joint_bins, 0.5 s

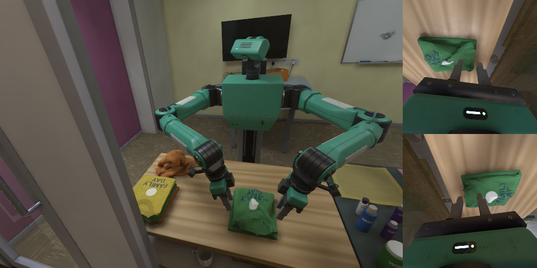R joints 91 19 -89 68 -77 78 -48, 717 -31 924, -1 31 -95, -99 -10 -3, 35. L joints 91 30 -88 73 -77 80 -55, 719 135 927, 1 -31 -95, 99 -11 4, 35. Torso joints 543. Base. Camera 1184 41 1458, -83 -28 -48, -28 96 -7

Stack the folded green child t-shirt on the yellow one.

129 137 126 140 127 127 63 89 129 136 126 135 130 128 61 89 126 128 128 128
